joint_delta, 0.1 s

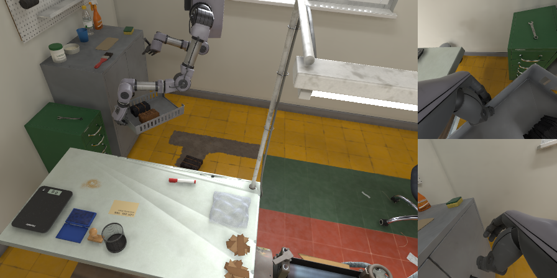R joints -13 -6 120 121 81 -55, 409 -324 888, 68 -32 -66, -43 -90 0, 40, tips 15 20 124, 23 74 125, 5 74 125, -13 75 122, -34 75 109. L joints 15 18 80 19 -80 25, 497 392 808, -30 -28 -91, -84 -38 40, 0, tips 16 -40 123, 21 -54 125, 5 -54 126, -11 -50 122, -28 -49 109. Torso joints 509. Base. Camera 198 1731 1890, -11 -72 -68, -99 11 5

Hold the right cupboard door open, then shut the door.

R501498508500505491499t500500500i500500500m500500500r500500500l500500500 L515504493512476498500t504467483i498522488m500517490r501506497l500499501 T473 B500500500
